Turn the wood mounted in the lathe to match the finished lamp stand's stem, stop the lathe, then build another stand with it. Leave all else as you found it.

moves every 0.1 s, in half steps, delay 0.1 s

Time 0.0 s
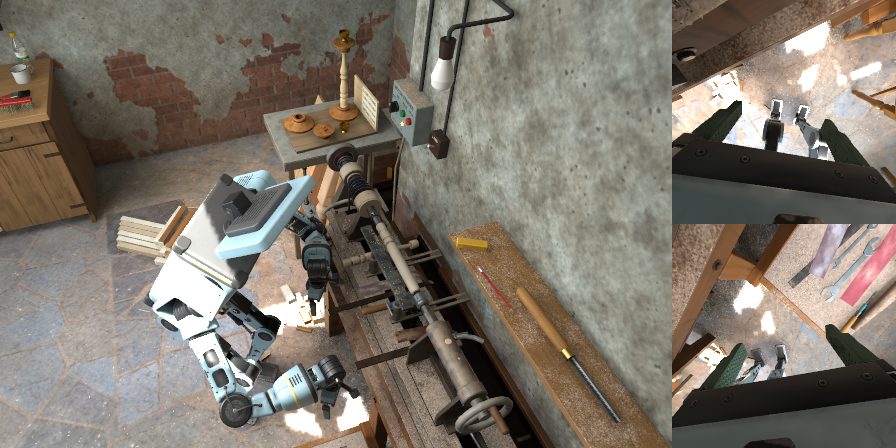C546 R496929452500600500471500404110e425879422 L481931554499600500471500404110e475904625

hold
E509495
E531482
E564464
E597445
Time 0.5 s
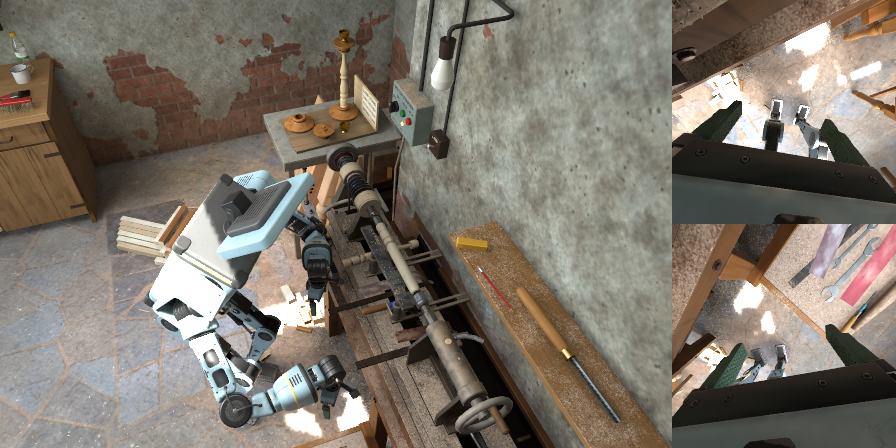C546 R496929451500600500470500404110e425879422 L481931554499600500471500404110e475904625

E623430
E637421
E639420
E627427
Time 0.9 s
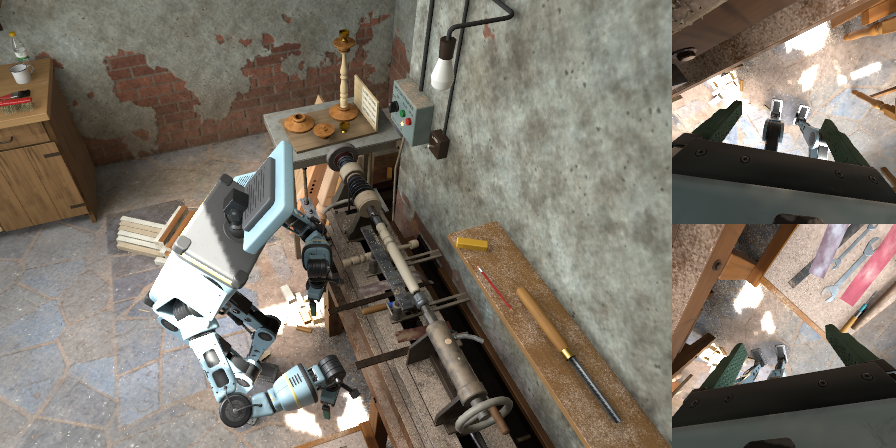C546 R496929452500600500470500404110e425879422 L481931554499600500471500404110e475904625

E603442
E568461
hold
hold
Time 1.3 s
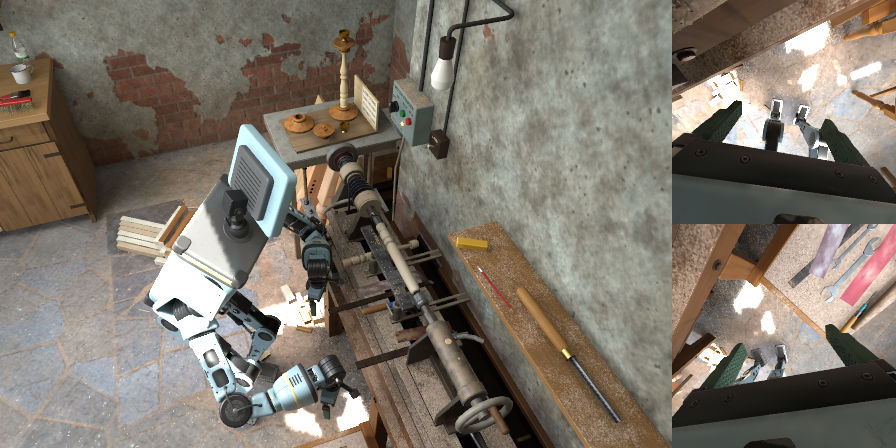C546 R496929451500600500470500404110e425879422 L481931554499600500471500404110e475904625

hold
hold
hold
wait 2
B496498500
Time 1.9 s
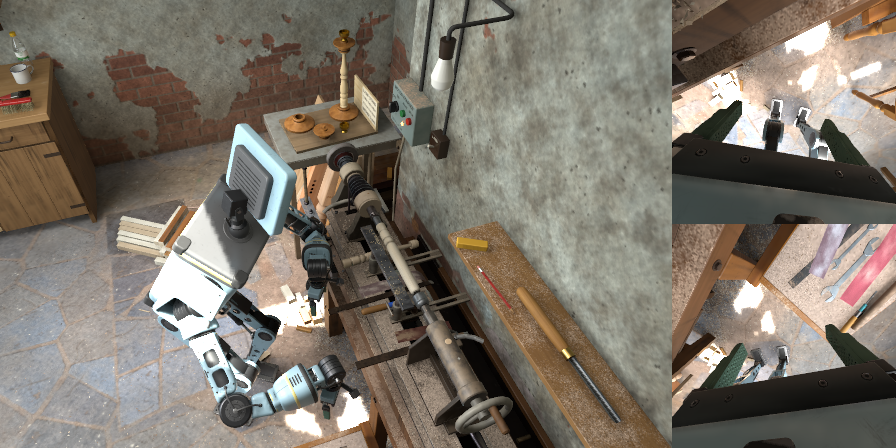C546 R496929451500600500470500404110e425879422 L481931554499600500471500404110e475904625

B484492500
B470484500
B460478500
B456476501
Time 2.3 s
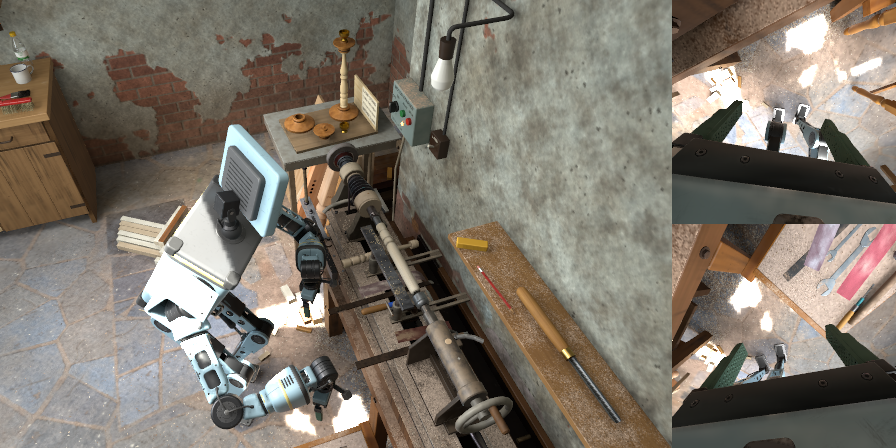C546 R480929449500600500470500404110e412879419 L466931551499600500471500404110e462904623

B460478501
B470484500
B484492500
B494500501
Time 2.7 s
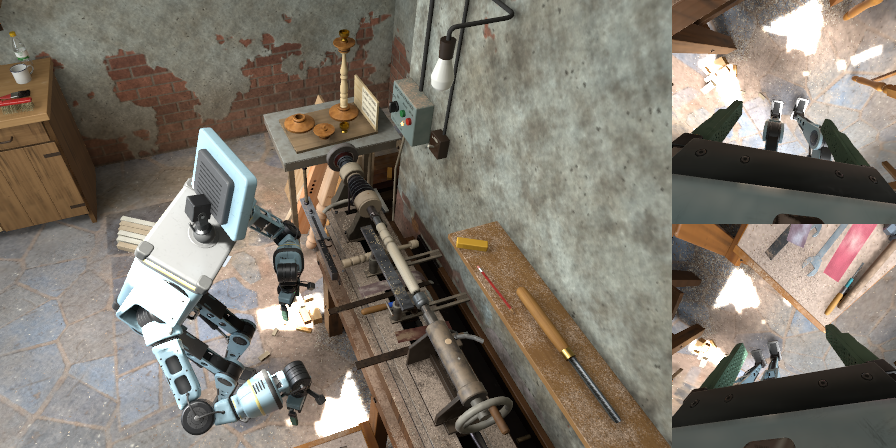C546 R468929446500600500471500404110e397879416 L453931548500600500471500404110e447904620

B495506503
B489512506
B481517510
B474522513
